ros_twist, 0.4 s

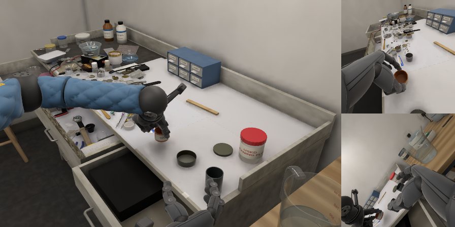R 501 118 116, 54 84 0, 84 -53 -13, 72, tips 17 2 124, 28 91 125, 6 90 124, -17 91 121. L 620 397 58, 42 -1 -91, 9 -99 6, 25, tips 16 -16 123, 26 -70 125, 6 -44 64, -13 -41 57. Camera 207 -216 567, 51 68 -52, 80 -60 -1

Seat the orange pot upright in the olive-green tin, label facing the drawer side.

right_twist: {linear: {x: 0.000, y: 0.000, z: 0.000}, angular: {x: 0.00, y: 0.00, z: 0.00}}
right_gripper: {position: 0.072}
right_thumb: {thumb_x: 0.000, thumb_y: 0.000, thumb_z: 0.000}
right_index: {index_x: 0.000, index_y: 0.000, index_z: 0.000}
right_middle: {middle_x: 0.000, middle_y: 0.000, middle_z: 0.000}
right_ring: {ring_x: 0.000, ring_y: 0.000, ring_z: 0.000}
left_twist: {linear: {x: 0.007, y: -0.038, z: 0.011}, angular: {x: 0.01, y: -0.01, z: -0.66}}
left_gripper: {position: 0.010}
left_thumb: {thumb_x: 0.000, thumb_y: 0.000, thumb_z: 0.000}
left_index: {index_x: 0.000, index_y: 0.000, index_z: 0.000}
left_middle: {middle_x: 0.000, middle_y: 0.000, middle_z: 0.000}
left_ring: {ring_x: 0.000, ring_y: 0.000, ring_z: 0.000}
